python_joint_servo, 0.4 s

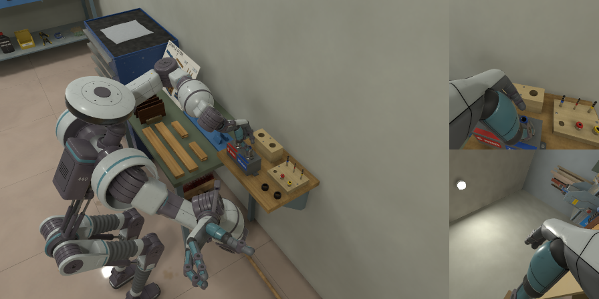R joints 77 33 61 139 -54 -59 67, 110 -775 451, 2 -99 16, -97 2 23, 119, tips 21 -14 152, 30 130 154, 6 130 154. L joints 136 8 -87 112 54 -93 137, 657 -265 149, 20 -46 -86, -91 -41 1, 17, tips 21 -32 153, 22 -86 155, 9 -53 88. Torso joints 277. Camera -142 -1095 1217, 45 57 -69, 78 -63 -1
right.servo_j([1.339, 0.569, 1.068, 2.429, -0.943, -1.031, 1.177])
right.gripper.move(0.119)
right.move_thumb(0.021, -0.014, 0.152)
right.move_index(0.030, 0.130, 0.154)
right.move_middle(0.006, 0.130, 0.154)
left.servo_j([2.368, 0.142, -1.518, 1.951, 0.945, -1.628, 2.385])
left.gripper.move(0.017)
left.move_thumb(0.021, -0.032, 0.153)
left.move_index(0.022, -0.086, 0.155)
left.move_middle(0.009, -0.053, 0.088)
torso.move(0.277)

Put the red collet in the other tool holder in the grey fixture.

right.servo_j([1.343, 0.575, 1.064, 2.427, -0.943, -1.035, 1.174])
right.move_middle(0.006, 0.130, 0.155)
left.servo_j([2.386, 0.017, -1.519, 1.776, 0.948, -1.589, 2.345])
left.move_index(0.022, -0.084, 0.154)
left.move_middle(0.009, -0.054, 0.093)
torso.move(0.275)
